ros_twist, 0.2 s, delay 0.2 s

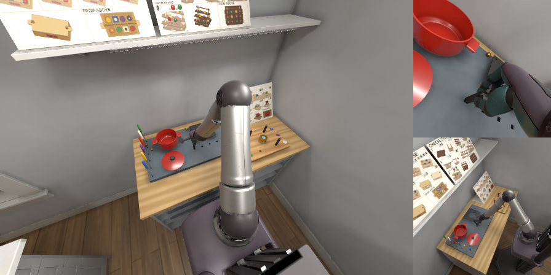R 589 -29 96, 3 0 -100, 100 0 3, 0, tips 15 35 124, 17 56 125, 7 44 70, -10 38 60, -21 39 56. Base. Camera 15 123 832, 60 -26 -76, -39 -92 0

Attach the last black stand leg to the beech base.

twist: {linear: {x: -0.001, y: -0.001, z: 0.064}, angular: {x: 0.00, y: 0.00, z: 0.00}}
gripper: {position: 0.000}
thumb: {thumb_x: 0.000, thumb_y: 0.000, thumb_z: 0.000}
index: {index_x: 0.000, index_y: 0.000, index_z: 0.000}
middle: {middle_x: 0.000, middle_y: 0.000, middle_z: 0.000}
ring: {ring_x: 0.000, ring_y: 0.000, ring_z: 0.000}
little: {little_x: 0.000, little_y: 0.000, little_z: 0.000}
cmd_vel: {linear: {x: 0.000, y: 0.000}, angular: {z: 0.00}}
